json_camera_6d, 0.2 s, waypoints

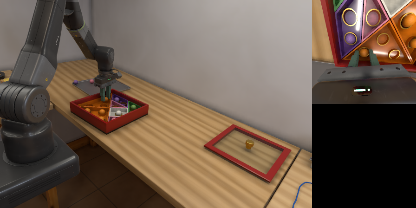R -261 -33 1161, -9 89 44, -48 34 -80, 31. Base. Camera 538, 9 -89 -44
{"arm": {"position": [-0.261, -0.033, 1.161], "rotation": [0.870, 0.287, -0.401, -0.484, 0.343, -0.805], "gripper": 0.031}, "base": [0.000, 0.000, 0.000]}

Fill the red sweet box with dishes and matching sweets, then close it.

{"arm": {"position": [-0.260, -0.052, 1.155], "rotation": [0.870, 0.288, -0.401, -0.484, 0.344, -0.805], "gripper": 0.031}, "base": [0.000, 0.000, 0.000]}
